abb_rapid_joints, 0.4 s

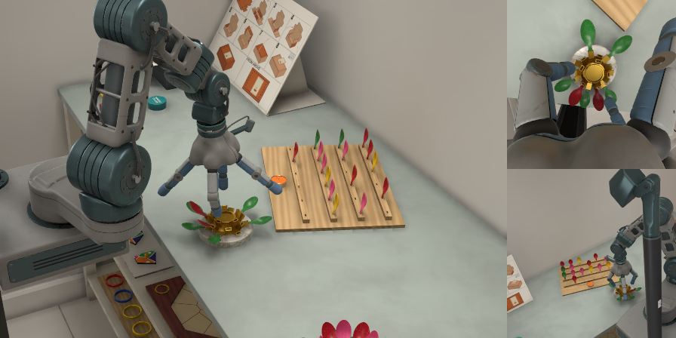R joints 75 -103 10 132 6 35 149, 378 -46 94, 8 -5 -100, -56 -83 0, 80, tips 0 -50 158, 124 0 138, 0 50 157, -123 0 139. Torso joints 587. Base. Camera -285 -1374 1085, 42 74 -53, 88 -48 1
MoveAbsJ [75.1,-103.1,10.5,132.0,5.5,34.8,149.0], vmax, fine, tool0;
g_MoveTo 80.4;
Set_thumb [0.0,-49.7,157.7];
Set_index [123.9,0.0,138.2];
Set_middle [0.0,49.7,157.3];
Set_ring [-123.4,0.0,138.7];
Set_torso [586.6];
Set_base [0.0,0.0,0.0];

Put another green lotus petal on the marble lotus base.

MoveAbsJ [74.9,-103.0,8.4,131.5,5.7,37.6,148.9], vmax, fine, tool0;
g_MoveTo 81.0;
Set_thumb [0.0,-49.5,157.2];
Set_index [123.4,0.0,138.4];
Set_middle [0.0,50.2,157.4];
Set_ring [-123.9,0.0,138.1];
Set_base [-0.1,0.0,0.0];
